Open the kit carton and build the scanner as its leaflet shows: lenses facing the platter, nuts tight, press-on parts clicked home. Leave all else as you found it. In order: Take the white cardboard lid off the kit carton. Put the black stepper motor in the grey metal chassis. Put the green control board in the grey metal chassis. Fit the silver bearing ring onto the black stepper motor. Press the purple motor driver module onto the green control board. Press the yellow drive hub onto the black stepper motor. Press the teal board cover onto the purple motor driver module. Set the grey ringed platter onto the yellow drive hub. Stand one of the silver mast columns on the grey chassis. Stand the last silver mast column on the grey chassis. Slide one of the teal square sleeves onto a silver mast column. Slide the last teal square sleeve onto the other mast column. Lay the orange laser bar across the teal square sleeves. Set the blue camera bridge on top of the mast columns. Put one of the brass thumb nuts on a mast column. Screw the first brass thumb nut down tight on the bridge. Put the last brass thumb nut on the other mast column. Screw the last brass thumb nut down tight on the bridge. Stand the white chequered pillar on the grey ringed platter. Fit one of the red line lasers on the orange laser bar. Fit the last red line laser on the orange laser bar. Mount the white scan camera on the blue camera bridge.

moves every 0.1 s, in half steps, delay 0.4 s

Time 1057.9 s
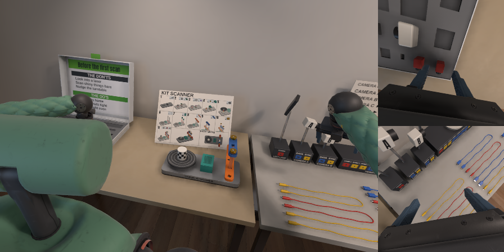C530 R650609409541588524571486431110e638609280 L388653449500600500598500479056e275605395

L496520500
L496516500
L497506499
L497508499
L497512499
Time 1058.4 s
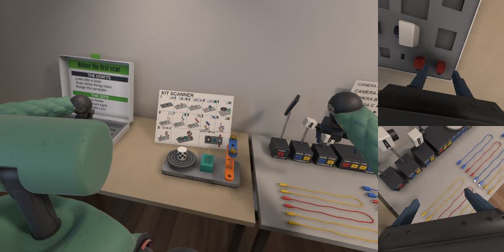C530 R650609409541588524571486431110e638609280 L388654449500600500598500480056e274605395

hold
hold
L499498498
hold
hold
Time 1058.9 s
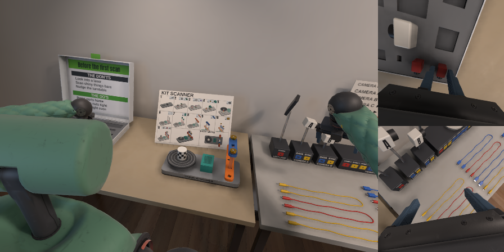C530 R650609409541588524571486431110e638609280 L388658449500600500598500480030e274607394

hold
L497500499
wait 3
L497498499500500500485
hold
hold
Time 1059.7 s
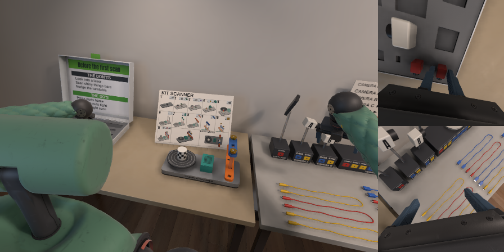C530 R649609409541588524571486431110e638609280 L388658449500600500598500480030e274607395

hold
L499488498
L499470498500500500493e505486506
L503444501500504500504e512476512
L512416501500508500500e521470521
L536414501500512500500e533466538
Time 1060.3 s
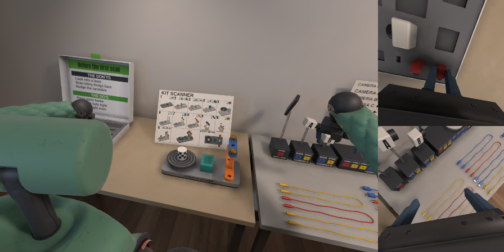C530 R649609409541588524571486431110e638609280 L388658449500600500598500480021e274607395

L568432504500516500500e556462562
L592462508500518500500e575468580
L604480509500520500500e583470583
L605492508500520500500e588474580
L603492507500518500500
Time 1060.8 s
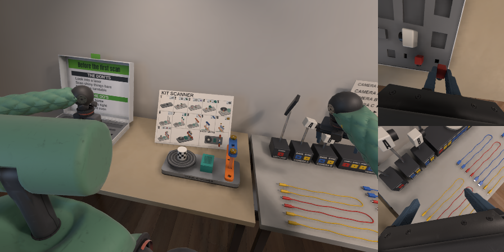C530 R649609408541588524571486431110e638609279 L396640450500600500596500472021e281599402

L605494506500518500500
L607494507501520497500
L603494507501520497500e597484561
L605494508501520497500e602484558
L605494508502518499500e608488556
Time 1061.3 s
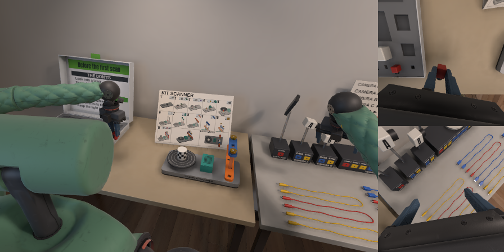C530 R650609409541588524571486431110e638610280 L422637453499600500590501457021e298592418

L605496508500518500500e608494551
L605494506500520500500e608498547
L605494506501520497500e607498541
L605494506501518497500e609496535
L603494507502518499500e612500532
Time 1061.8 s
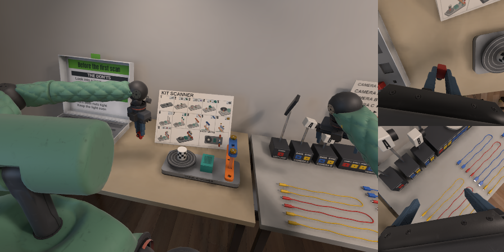C530 R650609409541588524571486431110e638609279 L455636456499600500580500440021e330587437

L605494508502520499500e616502527
L604494509502520499500e614504522
L606494510500520500500e619504518
L605494508499518498500e616504512
L603494507501518497500
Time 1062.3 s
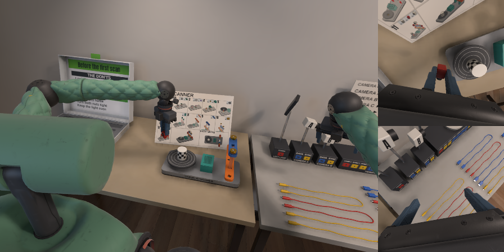C530 R650609409541588524571486431110e638609279 L481635458499600500569500427021e353586444

L604492509502520499500
L605492506502520499500
L606494506502520499500e622508492
L602494501502518499500e617504485
L604494496502518499500e621510481
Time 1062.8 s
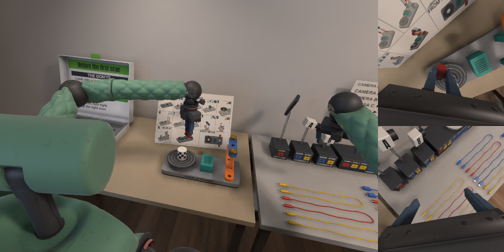C530 R650609409541588524571486431110e638609280 L510635461499600499554500416021e381585448

L602494488501518497500e617512476
L599494476501520497500e613512472
L590500467502518499500e607514470
L572508460502516499500e587514473
L548514466501512497500
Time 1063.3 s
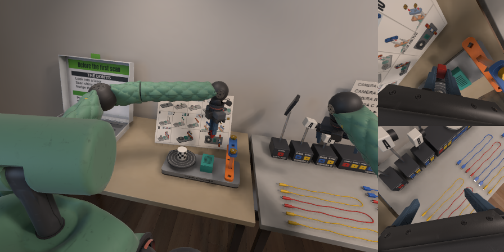C530 R650609409541588524571486431110e638609280 L539634462499600500539500408021e411586446

L524520480499508498500
L509518491500506500500
hold
L498498496
hold
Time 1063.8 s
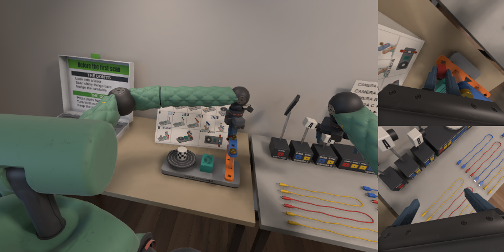C530 R650609409541588524571486431110e638609280 L560636454500600500525500403021e432587440

hold
hold
hold
hold
hold
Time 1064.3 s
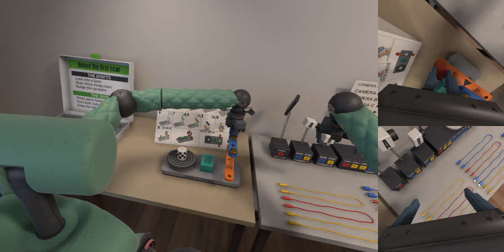C530 R650609409541588524571486431110e638609280 L560639454500600500523500403021e434589440

hold
L497498499
L497500499
L497504499
L497504499
L497504499
L496502497
L496502497
hold
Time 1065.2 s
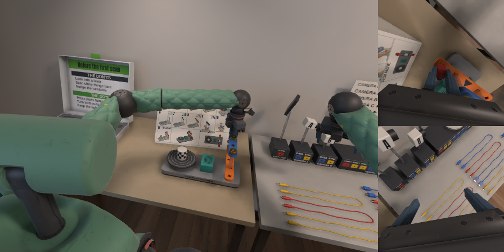C530 R650609409541588524571486431110e638609280 L560640454500600500523500403021e434590440

L499500498
L499500498
hold
L497500499
L497502499
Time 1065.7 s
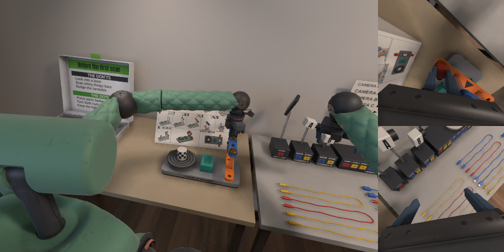C530 R650609409541588524571486431110e638609280 L560641454500600500523500403021e434591440

L496504497
L496504497
L497504499
hold
hold
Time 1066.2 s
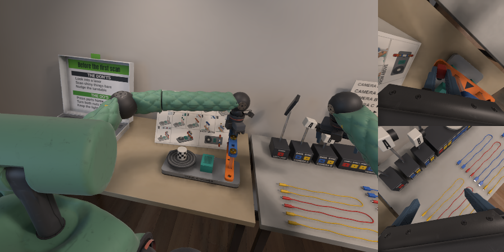C530 R650609409541588524571486431110e638609280 L560642454500600500523500403021e434591440

hold
L496496497500498500510
L496496497500498500509
hold
hold
L499484498
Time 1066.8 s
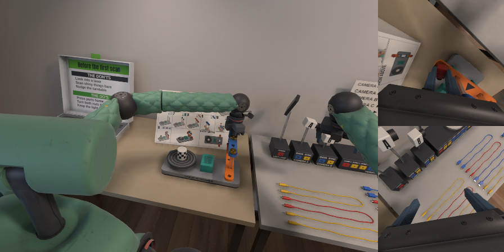C530 R650609409541588524571486431110e638609280 L560643454500600500523500403021e434592440

L499462498
L492436502500498500500e515478489
L480414509500492500500e506462489
L458418524502486499500e483464497
L429448537500484500500e455484512
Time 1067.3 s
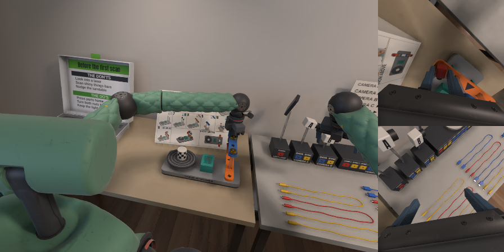C530 R650609409541588524571486431110e638609280 L560642454499600500524500403030e434592440

L407480541499482498500e432502525
L396498533499482498500e418506527
L391506518500482500500e410508524
L390506505501482502500e413510521
L391508498500482500500e409514518
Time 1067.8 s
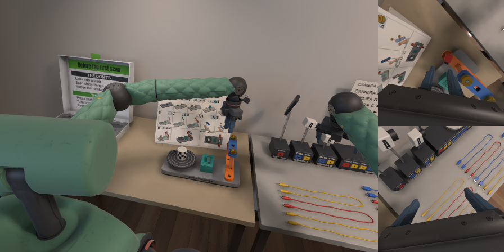C530 R649609409541588524571486431110e638609280 L549625460500600500534500406030e421582442

L389510494498482501500e409512514
L388512492498482501500e405512509
L388512492498482501500e405512505
L390512492498482501500e408512501
L392510491500482500500e408512497
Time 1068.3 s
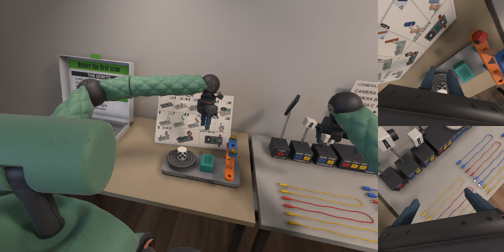C530 R650609409541588524571486431110e638609279 L521628463500600501549500413030e392583447

L392510491500482500500e408514492
L390512492498482501500e406516488
L388512492498482501500e406516484
L388512491500482500500e407516480
L389512490500482500500e409516476
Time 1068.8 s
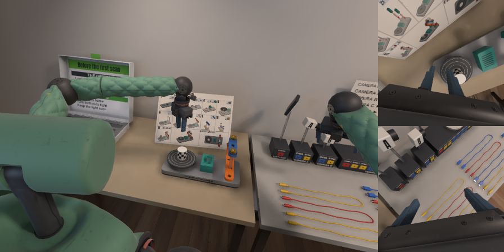C530 R649609409541588524571486431110e638609279 L494631461500600501562500421030e368584447

L395510492498484501500e412514473
L393510493498484501500
L390512492501482502500
L390512492501482502500
L390512492498482501500e413520455
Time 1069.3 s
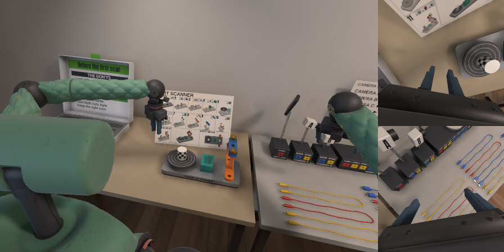C530 R649609409541588524571486431110e638609279 L465635459501600501574500433030e339587441

L389512490498482501500e410522449
L390510492500482500500e415520445
L390512492500482500500
L392512491500482500500
L390512492498482501500
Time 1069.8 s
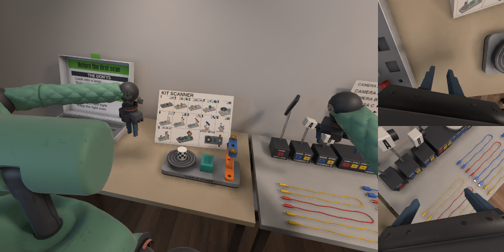C530 R649609409541588524571486431110e638609279 L436639457500600500584500446030e313592429

L390512492498482501500e426524431
L390512492500482500500e430520426
L392512491501484502500
L399512492501484502500
L413516494500486500500
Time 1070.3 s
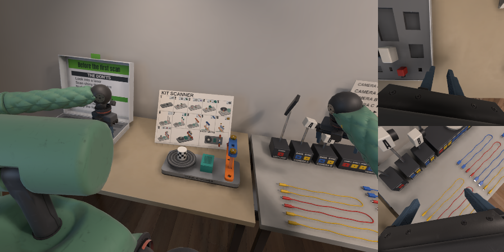C530 R649609409541588524571486431110e638609279 L404643455500600500593500463030e284599406

L434520495500488500500
L461522496500492500500
L481518498500496500500
hold
hold
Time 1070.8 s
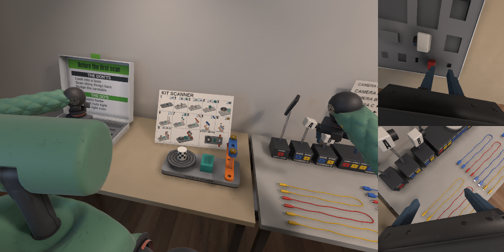C530 R649609409541588524571486431110e638609279 L379647453500600500597500476030e271605389

hold
hold
hold
L499500498
hold
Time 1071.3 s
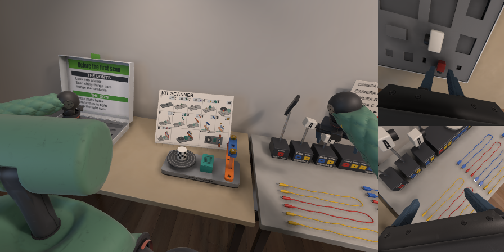C530 R649609409541588524571486431110e638609280 L374651452500600500598500480030e268608385

L499498498
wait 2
L497510499
L497522499500502500500
L497524499
L497520499
L497518499
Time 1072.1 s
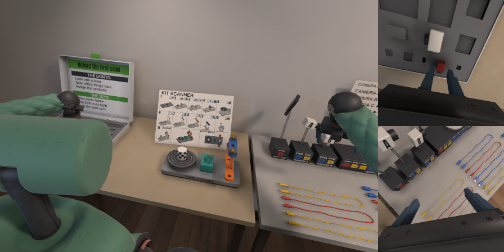C530 R649609409541588524571486431110e638609280 L374651452500600500598500480030e268608385

L497516499
hold
hold
hold
L498498496500500500485
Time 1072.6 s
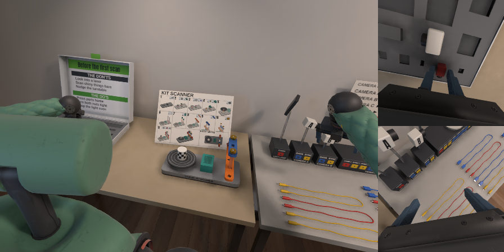C530 R649609409541588524571486431110e638609280 L374657453500600500598500479030e267610385

hold
hold
hold
L497488499500500500493
L497472499500500500504e506488508
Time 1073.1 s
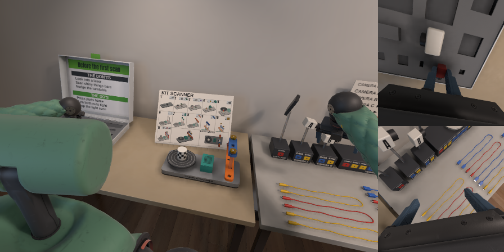C530 R649609409541588524571486431110e638609280 L374658452500600500598500479021e267610385

L504446498500504500500e511480515
L511418495500510500500e513474518
L533412487500518500500e525472535
L563432475500526500500e537468551
L586462467500532500500e550468565
